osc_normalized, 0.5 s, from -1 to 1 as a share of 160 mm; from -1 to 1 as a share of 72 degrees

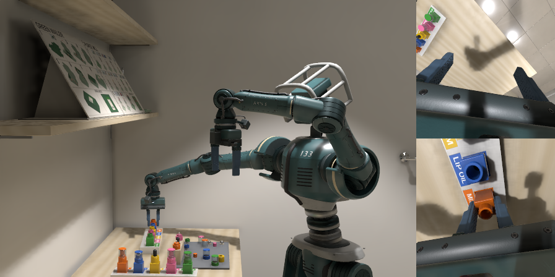R 378 -718 922, -2 -1 -100, 90 -43 -1, 30. L 488 129 1289, 0 0 -100, 0 100 0, 110. Base. Camera 1217 1366 1485, -48 -88 -7, -88 48 0

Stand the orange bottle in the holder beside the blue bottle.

[-0.001, 0.001, -0.029, 0.000, 0.000, 0.000, 0.54, 0.000, 0.000, 0.000, 0.000, 0.000, 0.000, -1.00, 0.000, 0.000, 0.000]
